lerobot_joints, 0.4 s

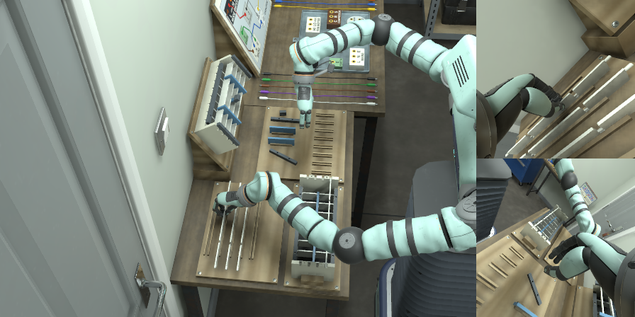R joints 77 66 -50 95 140 -88 -21, 519 -171 172, 0 0 -100, -1 100 0, 14, tips 12 26 104, 18 53 106, 3 53 105. L joints 77 24 -55 56 45 -66 73, 734 73 28, 18 0 -98, -98 -1 -18, 0, tips 13 -35 104, 18 -43 106, 4 -44 105. Torso joints 182. Base. Camera 462 1104 1523, 13 -63 -76, -99 -14 -6
{"right_j1.pos": 77.3, "right_j2.pos": 66.0, "right_j3.pos": -50.0, "right_j4.pos": 95.4, "right_j5.pos": 140.2, "right_j6.pos": -88.0, "right_j7.pos": -20.6, "right_grip.pos": 18, "right_thumb_x.pos": 12.5, "right_thumb_y.pos": 25.8, "right_thumb_z.pos": 104.1, "right_index_x.pos": 18.0, "right_index_y.pos": 52.6, "right_index_z.pos": 105.6, "right_middle_x.pos": 3.5, "right_middle_y.pos": 52.8, "right_middle_z.pos": 105.4, "left_j1.pos": 77.2, "left_j2.pos": 24.0, "left_j3.pos": -55.1, "left_j4.pos": 56.4, "left_j5.pos": 45.2, "left_j6.pos": -66.0, "left_j7.pos": 73.5, "left_grip.pos": 0, "left_thumb_x.pos": 13.3, "left_thumb_y.pos": -34.8, "left_thumb_z.pos": 103.5, "left_index_x.pos": 17.8, "left_index_y.pos": -43.2, "left_index_z.pos": 105.7, "left_middle_x.pos": 3.8, "left_middle_y.pos": -43.9, "left_middle_z.pos": 104.9, "t1.pos": 182.0, "forward.pos": 0.0, "left.pos": 0.0, "turn_left.pos": 0.0}

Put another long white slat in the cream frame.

{"right_j1.pos": 77.3, "right_j2.pos": 66.0, "right_j3.pos": -50.0, "right_j4.pos": 95.5, "right_j5.pos": 140.2, "right_j6.pos": -88.0, "right_j7.pos": -20.6, "right_grip.pos": 18, "right_thumb_x.pos": 12.4, "right_thumb_y.pos": 25.3, "right_thumb_z.pos": 104.1, "right_index_x.pos": 18.0, "right_index_y.pos": 52.5, "right_index_z.pos": 105.6, "right_middle_x.pos": 3.2, "right_middle_y.pos": 53.1, "right_middle_z.pos": 105.5, "left_j1.pos": 80.0, "left_j2.pos": 28.0, "left_j3.pos": -50.3, "left_j4.pos": 66.1, "left_j5.pos": 52.2, "left_j6.pos": -78.8, "left_j7.pos": 75.4, "left_grip.pos": 0, "left_thumb_x.pos": 20.0, "left_thumb_y.pos": -73.0, "left_thumb_z.pos": 76.0, "left_index_x.pos": 14.7, "left_index_y.pos": -12.8, "left_index_z.pos": 86.5, "left_middle_x.pos": 4.3, "left_middle_y.pos": -28.6, "left_middle_z.pos": 95.8, "t1.pos": 182.1, "forward.pos": 0.0, "left.pos": 0.0, "turn_left.pos": 0.0}
